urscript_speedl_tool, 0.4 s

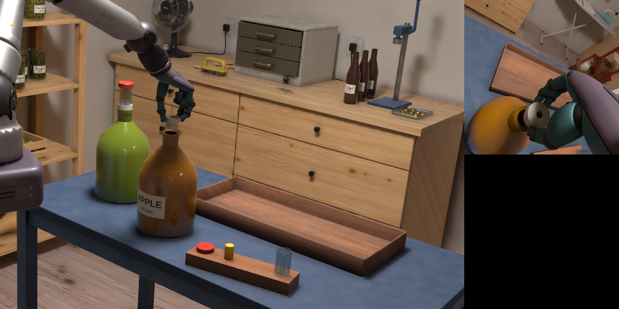R -114 473 1804, -1 100 -1, 80 1 60, 35, tips 15 21 125, 24 70 126, 6 71 125, -10 43 56, -22 42 51. Camera 1589, 2 30 95, 100 -8 0

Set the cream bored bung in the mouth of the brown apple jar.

speedl(in_tool([0.000, -0.001, 0.029, 0.00, 0.00, 0.00]), a=5)
rq_move(202)
set_thumb([0.000, 0.000, 0.000])
set_index([0.000, 0.000, 0.000])
set_middle([0.000, 0.000, 0.000])
set_ring([0.000, 0.000, 0.000])
set_little([0.000, 0.000, 0.000])
